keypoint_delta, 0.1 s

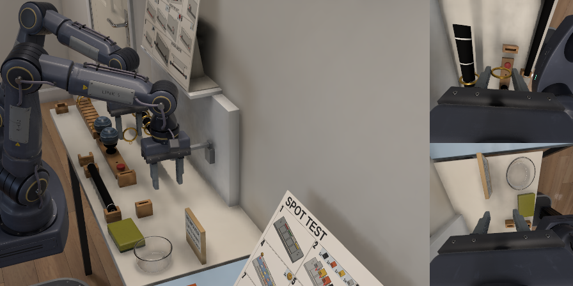R -128 774 1249, -1 100 0, -92 -1 -39, 50. L -263 800 1561, -1 100 1, -92 -1 -40, 46. Base. Camera 954, -1 47 88, 100 2 0

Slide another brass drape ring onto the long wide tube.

R500500500 L528503440507500501496499496 B500500500
